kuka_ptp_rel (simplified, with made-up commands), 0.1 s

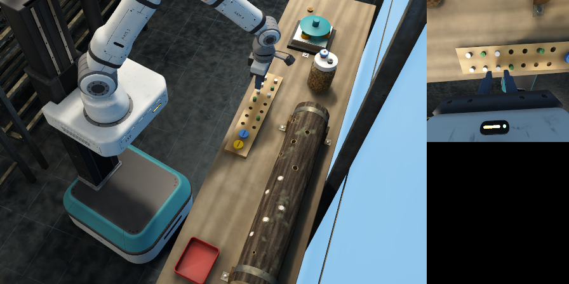R joints -42 29 106 0 45 31, 442 347 72, 0 0 -100, 19 -98 0, 26. Torso joints 478. Base. Camera 839 -567 1161, -30 47 -83, 84 54 0

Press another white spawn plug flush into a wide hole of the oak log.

PTP_REL {A1 0.04, A2 0.33, A3 0.12, A4 0.00, A5 -0.45, A6 -0.04}
